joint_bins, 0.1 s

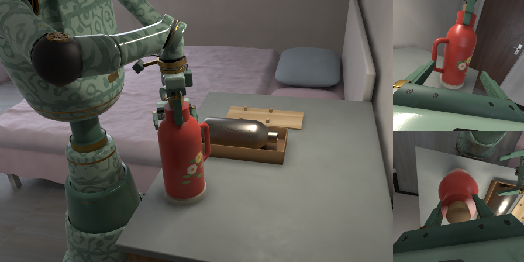R joints 79 38 -91 110 109 -103 80, 401 -147 263, 0 0 -100, -41 91 0, 64. L joints 27 35 -85 88 -135 -34 5, 337 -7 148, 41 -91 -1, -91 -41 -1, 110. Torso joints 481. Base. Camera 736 -975 729, -28 81 -51, 95 29 -7

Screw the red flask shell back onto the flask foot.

131 128 124 127 129 132 167 126 128 128 128 128 128 128 128 254 128 128 128 128
